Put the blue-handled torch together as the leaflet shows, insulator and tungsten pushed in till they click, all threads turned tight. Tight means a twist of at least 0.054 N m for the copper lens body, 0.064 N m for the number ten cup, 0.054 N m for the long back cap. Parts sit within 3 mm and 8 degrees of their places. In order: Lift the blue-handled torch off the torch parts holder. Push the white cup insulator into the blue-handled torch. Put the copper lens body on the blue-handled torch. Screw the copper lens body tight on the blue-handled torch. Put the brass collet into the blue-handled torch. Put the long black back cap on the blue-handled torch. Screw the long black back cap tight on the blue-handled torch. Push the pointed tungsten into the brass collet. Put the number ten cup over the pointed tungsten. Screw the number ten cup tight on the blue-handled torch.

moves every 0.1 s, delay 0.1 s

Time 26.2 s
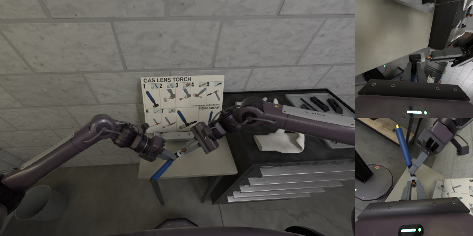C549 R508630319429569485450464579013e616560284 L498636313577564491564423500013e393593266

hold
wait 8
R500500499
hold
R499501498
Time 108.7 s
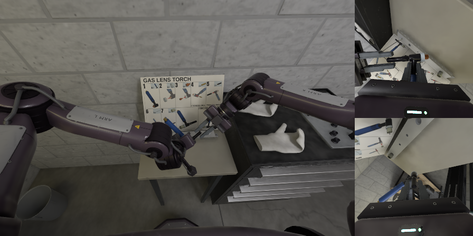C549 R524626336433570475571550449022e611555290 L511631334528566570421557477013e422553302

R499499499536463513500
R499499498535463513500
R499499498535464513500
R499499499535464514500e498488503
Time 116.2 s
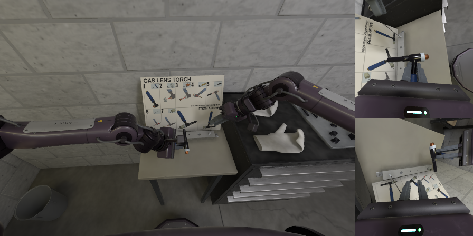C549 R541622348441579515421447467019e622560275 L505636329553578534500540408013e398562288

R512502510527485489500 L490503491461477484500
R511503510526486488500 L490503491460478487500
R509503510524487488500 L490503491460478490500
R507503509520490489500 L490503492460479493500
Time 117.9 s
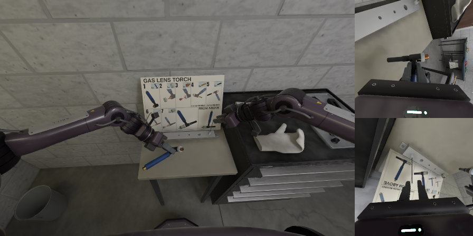C549 R547626357453577544432500427019e626560268 L497639322570569483556432453013e395572283

R495510507498500502500
R494512508
R494509505
R496505502
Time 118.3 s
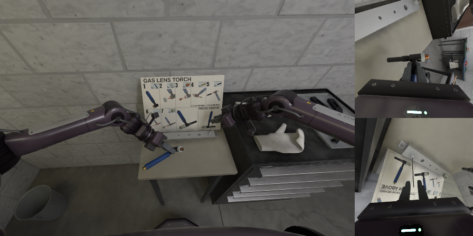C549 R545631361451577542432497427019e624562272 L497640322570569483556432453013e395572283

hold
hold
R500499498500500501482
R499499499
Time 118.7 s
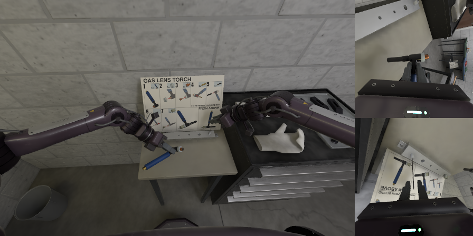C549 R544632361451576542432497427019e623563273 L497639322570569483556432453013e395572283

hold
hold
hold
hold
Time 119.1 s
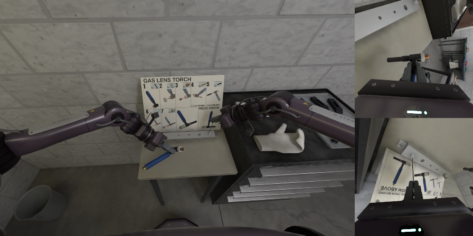C549 R544632361451576542432496427001e623563273 L497639322570569483556432453013e395572283

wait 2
R500496499
R500492499
R500487499
R500482499
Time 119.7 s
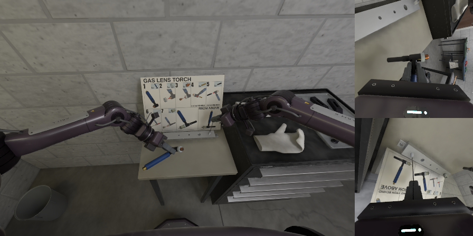C549 R544630361451576542432496427001e623563272 L497639322570569483556432453013e395572283

R499479499
R499480496501497499500e500491502
R496482489503488497500
R494485480506478496500
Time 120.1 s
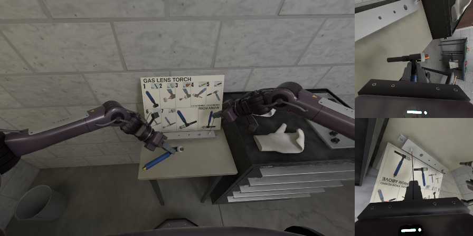C549 R545623361450576542433497426001e624560272 L497639322570569483556432453013e395572283

R490490469509467495500
R488493460513457495500
R487493456516453497500
R486493455518452499500
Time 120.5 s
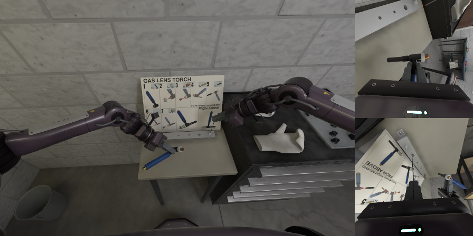C549 R541618349439575525475513404001e626558269 L497640322570569483556432453013e395572283

R486494455519452503500
R487494455520453506500
R487493455522454510500
R487492455523456513500e500497501
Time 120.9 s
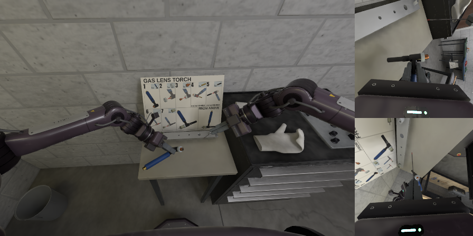C549 R535615329428570498541541419001e627557267 L497640322570569483556432453013e395572283

R488494458521460514500
R489495466518466514500
R490499477513477510500
R491502489507488506500
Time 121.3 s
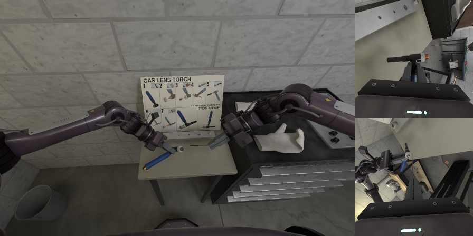C549 R530613312424559473564571470001e627556267 L497639322570569483556432453013e395572284

R493503496503495503500
R496502499
R498501499500500500500
hold
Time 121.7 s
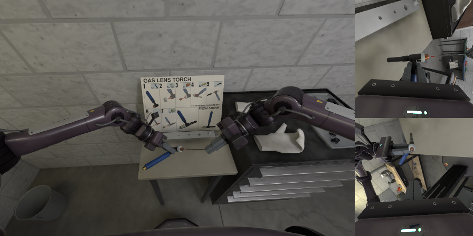C549 R528614310423556469563576483001e626557269 L497639322570569483556432453013e395571283

hold
hold
hold
hold
R500500500
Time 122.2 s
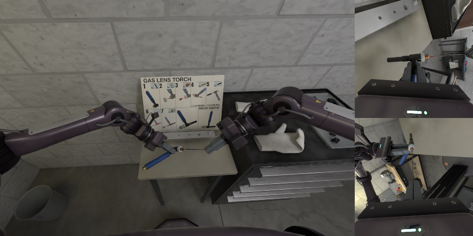C549 R528614310423556468563576482001e626557269 L497639322570569483556432453013e395571283

hold
hold
hold
hold
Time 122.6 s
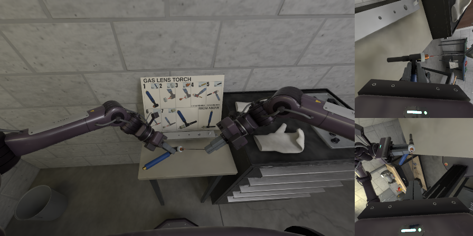C549 R528614310423556468563576482001e625557269 L497639322570569483556432453013e395572283

hold
hold
hold
hold
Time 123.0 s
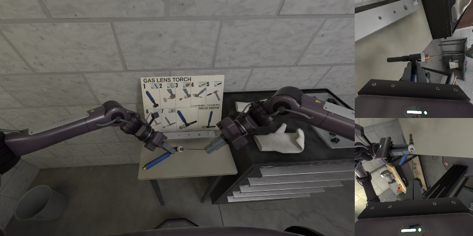C549 R528614310423556468563576482001e625557270 L497639322570569483556432453013e395572283

hold
hold
hold
hold
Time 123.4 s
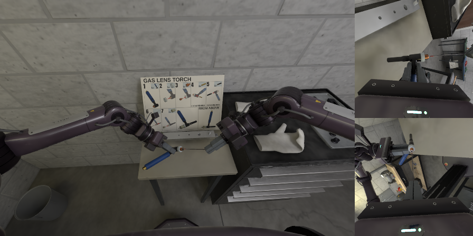C549 R528614310423556468563576482001e625557269 L497639322570569483556432453013e395572283

hold
R498500500500499500500
R497501500
R496502501
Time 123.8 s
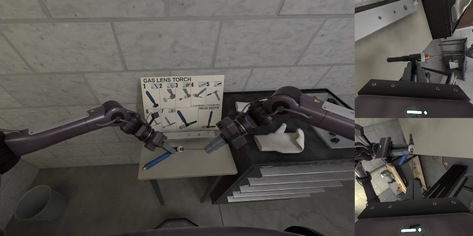C549 R527614310424556468563576483001e625557270 L497639322570569483556432453013e395572283

R496503500
R497502500
R498501500
R498500499
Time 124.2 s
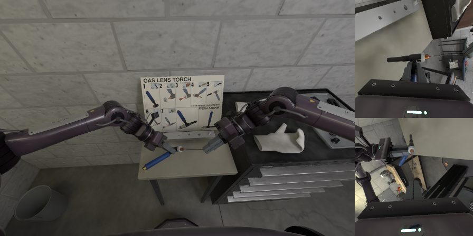C549 R526616311424556468563576483001e624558272 L497639322570569483556432453013e395572283

R499500499
hold
hold
R496502500
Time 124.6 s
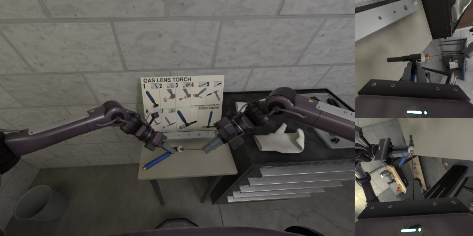C549 R526616311424556468563576483001e624558272 L497639322570569483556432453013e395571283

R492506502
R488510505
R485513507
R484514507
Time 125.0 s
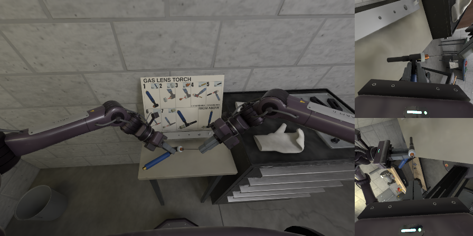C549 R522619313424556467563576483001e622559275 L497639322570569483556432453013e395572283

R484514507
R484514507
R484514507
R485513506
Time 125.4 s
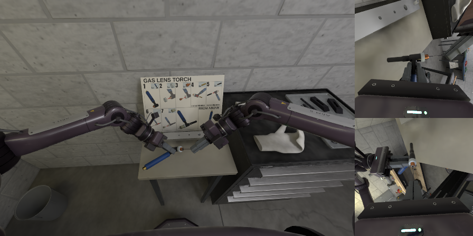C549 R515626317424556467563576483001e618563282 L497639322570569483556432453013e395571283

R486513506
R489510505
R491508503
R492506503e491501510
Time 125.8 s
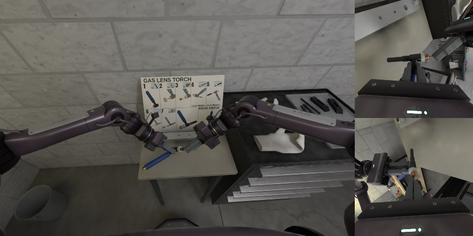C549 R510631319424556468563576483001e613566287 L497639322570569483556432453013e395571283

R493506503
R494506503
R493506503
hold
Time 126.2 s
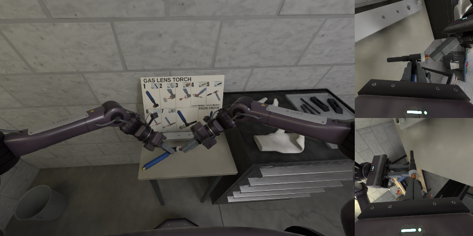C549 R508633321424555467563576483001e610567289 L496641323569570484557433454013e395571283

R497503501
R501499498
R505495496
R506494496
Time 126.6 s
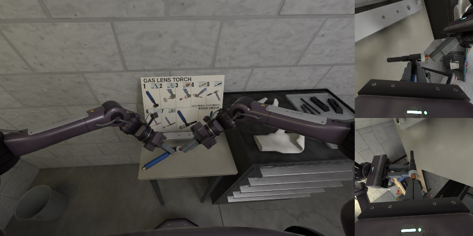C549 R508633320424555467562576483001e610567289 L497640322570570483557432453013e395571283

R505495496500501499500
R503496497
hold
hold
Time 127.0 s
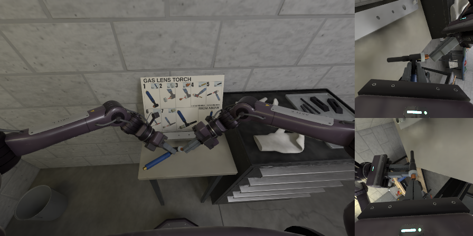C549 R509632320424556468563576483001e612566287 L498639322571569482555431452013e395572283

R501498498500499500512
hold
R501498499
hold
hold
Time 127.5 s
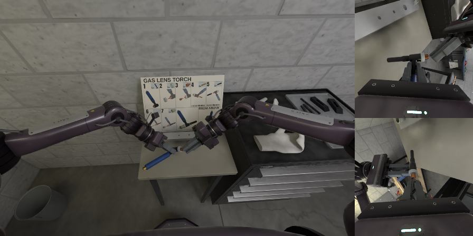C549 R509631320424556468563576483013e612566288 L498639322570569483555432453013e395572283

R499500498
R499501499
R500500500
R503497501
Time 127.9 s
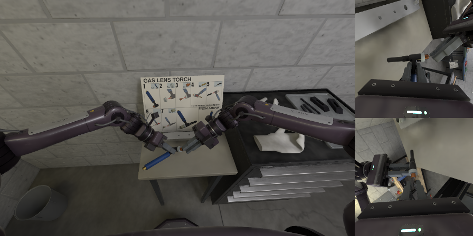C549 R509632320424556467563576483013e612566288 L497639322570569483556432453013e395571283

R508493503501500500500
R511490505503498499523
R505494512511492497500 L500498496498498500500
R494502520520486495500 L500496491496495500500
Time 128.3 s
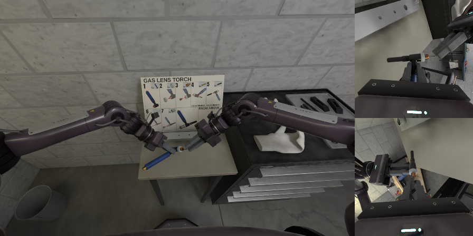C549 R512630321424557468563576484013e613564287 L497639322570569483556432453013e395571283

R480510528529478492500 L500494483491489499500e490502489
R470516533535471489500 L500493475487483499500e485504482
R467518535535466487500 L500492470485481499500
R467518535533463485500 L501491469484481498500
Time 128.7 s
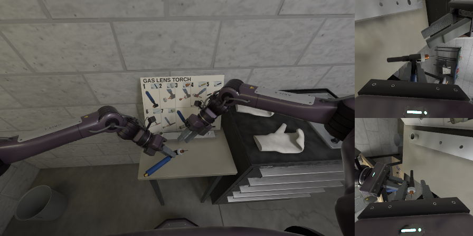C549 R505634333442577473568564536036e598557300 L498638315573567486562427471013e390573277

R468517534530461484500 L501493475487485498500
R468516532526459483500 L501495484491491499500
R469516527521459482500 L502497492496496500500
R471515522517462482500 L501499497499499500500
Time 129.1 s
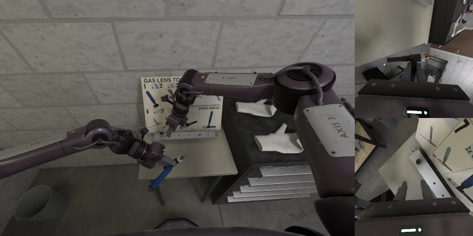C549 R492642349474596487539523589036e564547312 L499635306577563490563423500013e385575269

R477513515512471485500 L501499499
R485511507508481490500 L501499499
R494508501504490496500e477514493
R500506499e492513497
